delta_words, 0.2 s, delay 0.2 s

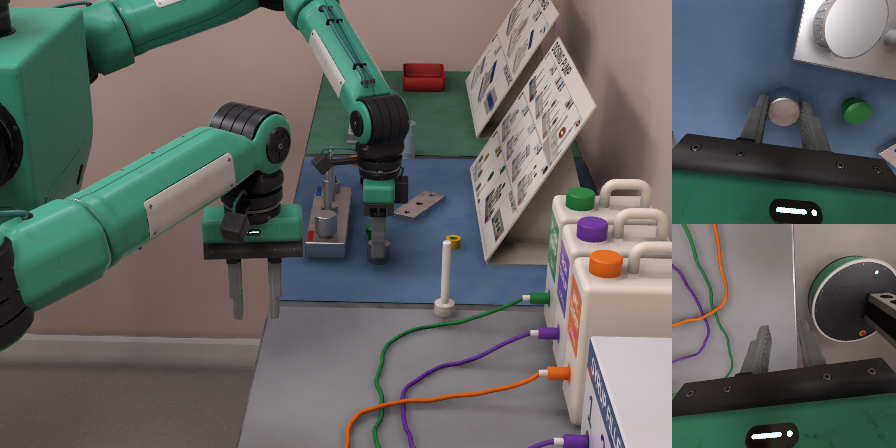R -96 604 1148, 0 100 1, -100 0 -5, 31. L 64 733 1602, 0 100 1, 5 -1 100, 34. Base. Camera 760, 0 40 92, 100 0 0

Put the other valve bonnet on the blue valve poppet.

R right 0 L left 4 up 47 away 11 ccw 6 close 13 B500500500
